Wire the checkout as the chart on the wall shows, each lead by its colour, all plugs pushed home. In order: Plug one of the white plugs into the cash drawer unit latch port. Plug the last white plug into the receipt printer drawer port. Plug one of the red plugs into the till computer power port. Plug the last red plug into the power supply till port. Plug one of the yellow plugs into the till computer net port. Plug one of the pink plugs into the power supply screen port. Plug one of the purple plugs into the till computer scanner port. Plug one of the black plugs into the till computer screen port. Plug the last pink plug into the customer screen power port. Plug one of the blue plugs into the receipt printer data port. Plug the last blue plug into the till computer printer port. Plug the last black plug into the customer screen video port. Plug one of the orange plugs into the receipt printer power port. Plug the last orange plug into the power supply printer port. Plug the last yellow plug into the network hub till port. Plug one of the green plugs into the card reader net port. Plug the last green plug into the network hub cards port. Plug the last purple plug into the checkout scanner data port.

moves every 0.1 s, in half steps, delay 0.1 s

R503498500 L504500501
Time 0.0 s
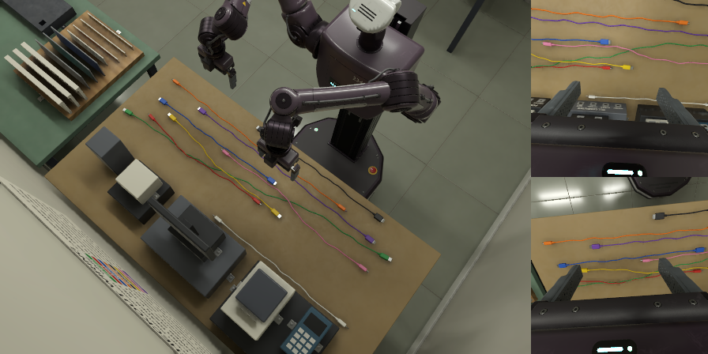C570 R460806450500600500575500434110e499735516 L506801366500600500575500434110e582735388

R503494500 L504496501
R504486501e498488496 L503486500e494490500
R504474501e497474497 L503474500e496476499
R503464500e495464496 L504464501e496466499
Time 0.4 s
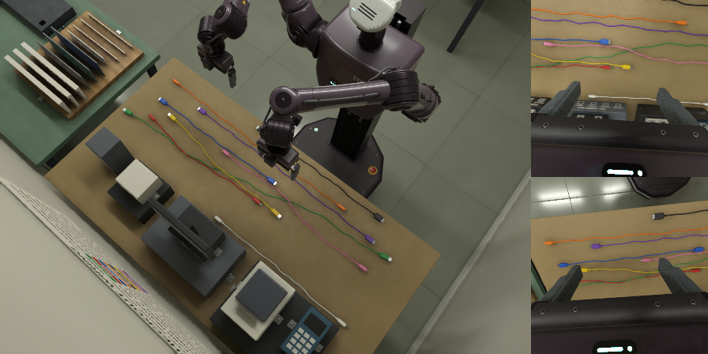C570 R460804450501600500575500434110e499734516 L506798366500600500575500434110e582734388

R503454500e498458493 L504454501e495462503
R503446500e502454491 L504446501e492460509
R504448501e502454491 L504450501e492460509
R504454501e500458494 L503456500e493462505
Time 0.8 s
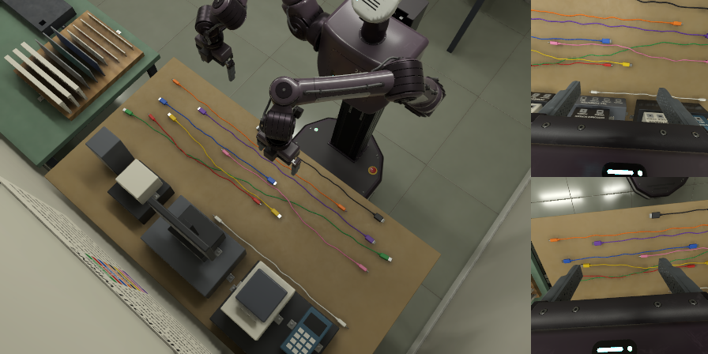C570 R460794449500600500575500434110e499725516 L506788366500600500575500434110e582725389

R504458501e497460495 L503460500e493464502
R503462500e495462496 L504462501e494464498
R503462500e495460496 L504462501e496464499
R504458501e497460495 L506460500e494462500
